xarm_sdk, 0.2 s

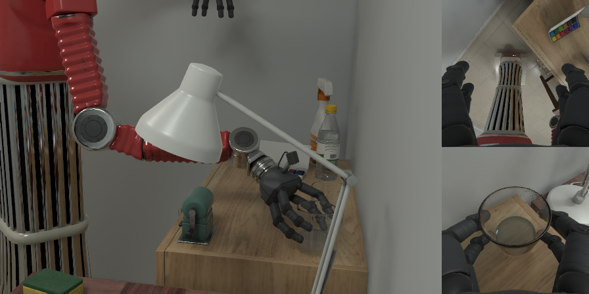R 333 -760 53, 16 -84 -52, -98 -19 0, 71, tips 18 -44 146, 18 43 147, -18 43 146, -18 -43 146. L 544 -53 458, 0 0 -100, 0 -100 0, 126, tips 18 74 147, 18 -74 147, -18 -74 147, -18 74 147. Camera -424 -1501 487, 55 79 -25, 82 -57 2
right.set_servo_cartesian([333.1, -759.7, 53.0, -179.8, -58.9, -79.4])
right.set_gripper_position(478)
right.move_thumb(18.4, -44.0, 146.2)
right.move_index(18.4, 42.9, 146.7)
right.move_middle(-18.4, 42.8, 146.4)
right.move_ring(-18.4, -43.0, 146.3)
left.set_servo_cartesian([543.8, -53.2, 458.3, -180.0, 0.1, 0.1])
left.set_gripper_position(850)
left.move_thumb(18.4, 74.0, 146.6)
left.move_index(18.4, -74.1, 146.5)
left.move_middle(-18.4, -74.1, 146.5)
left.move_ring(-18.4, 74.1, 146.5)

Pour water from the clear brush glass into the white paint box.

right.set_servo_cartesian([332.9, -759.6, 52.3, -179.8, -58.8, -79.4])
right.set_gripper_position(502)
right.move_thumb(18.5, -47.0, 146.2)
right.move_index(18.4, 45.4, 146.8)
right.move_middle(-18.4, 45.4, 146.4)
right.move_ring(-18.4, -46.0, 146.3)
left.set_servo_cartesian([543.9, -53.3, 458.3, -180.0, 0.1, 0.1])
